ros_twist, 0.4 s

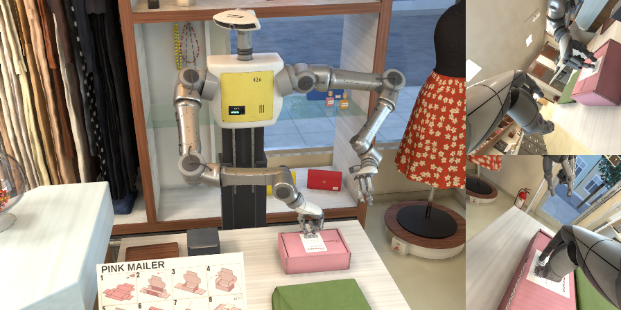R 538 186 94, 0 0 -100, 8 100 0, 5, tips 16 34 134, 17 63 136, 7 47 80, -11 44 71. L 496 401 180, 72 -2 -70, -55 60 -58, 39, tips 12 -13 134, 16 -89 135, 7 -47 80, -11 -43 72. Base. Camera 1902 -201 1118, -89 7 -45, 9 100 -3

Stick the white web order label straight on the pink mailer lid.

right_twist: {linear: {x: 0.006, y: -0.001, z: -0.020}, angular: {x: 0.00, y: 0.00, z: 0.00}}
right_gripper: {position: 0.000}
right_thumb: {thumb_x: 0.002, thumb_y: 0.011, thumb_z: 0.000}
right_index: {index_x: 0.001, index_y: -0.014, index_z: 0.000}
right_middle: {middle_x: 0.000, middle_y: 0.000, middle_z: 0.000}
right_ring: {ring_x: 0.000, ring_y: 0.000, ring_z: 0.000}
left_twist: {linear: {x: 0.000, y: 0.000, z: 0.000}, angular: {x: 0.00, y: 0.00, z: 0.00}}
left_gripper: {position: 0.038}
left_thumb: {thumb_x: 0.000, thumb_y: 0.000, thumb_z: 0.000}
left_index: {index_x: 0.000, index_y: 0.000, index_z: 0.000}
left_middle: {middle_x: 0.000, middle_y: 0.000, middle_z: 0.000}
left_ring: {ring_x: 0.000, ring_y: 0.000, ring_z: 0.000}
cmd_vel: {linear: {x: 0.000, y: 0.000}, angular: {z: 0.000}}
